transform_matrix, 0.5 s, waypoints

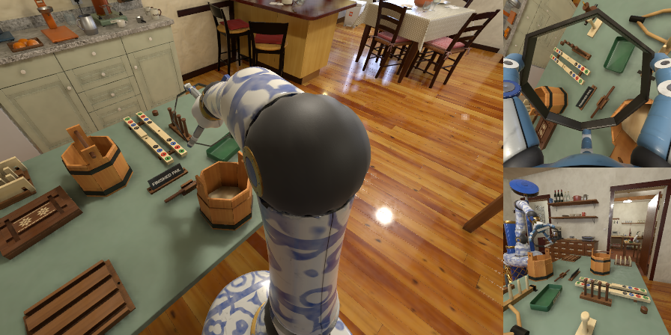R 610 -48 323, 77 -7 -63, -62 -24 -74, 142, tips 0 -95 138, 83 47 138, -83 47 137. Base. Camera 11 113 731, 61 -33 -72, -47 -88 0
matrix: 0.105 -0.624 0.774 0.610 -0.967 -0.245 -0.066 -0.048 0.230 -0.742 -0.630 0.323; gripper: 0.142; thumb: 0.000 -0.095 0.138; index: 0.083 0.047 0.138; middle: -0.083 0.047 0.137
base: 0.000 0.000 0.000

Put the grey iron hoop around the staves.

matrix: 0.118 -0.694 0.710 0.587 -0.972 -0.227 -0.060 -0.047 0.203 -0.683 -0.701 0.309; thumb: 0.001 -0.058 0.149; index: 0.048 0.020 0.149; middle: -0.049 0.022 0.149
